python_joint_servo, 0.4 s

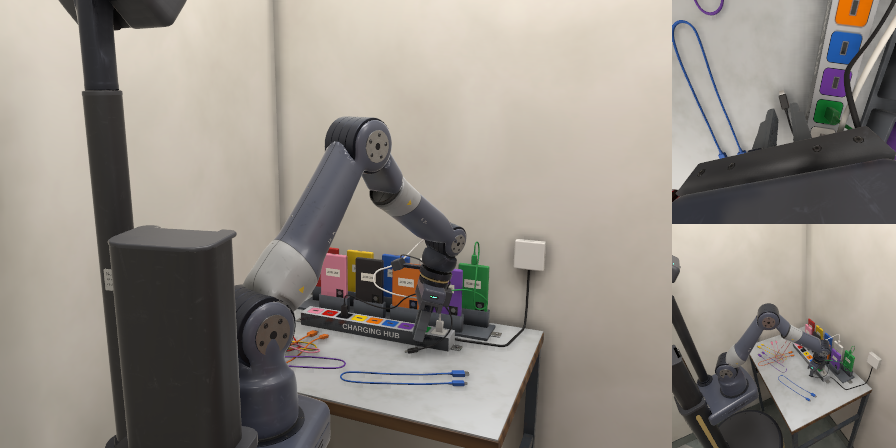R joints 32 46 79 11 65 39, 472 -215 48, -6 23 -97, 97 23 0, 21. Torso joints 494. Base. Camera -804 -391 590, 94 27 -22, 27 -96 -1
arm.servo_j([0.561, 0.807, 1.374, 0.184, 1.139, 0.682])
arm.gripper.move(0.021)
torso.move(0.494)
base.move(0.000, 0.000, 0.000)

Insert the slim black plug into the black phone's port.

arm.servo_j([0.546, 0.849, 1.414, 0.191, 1.047, 0.689])
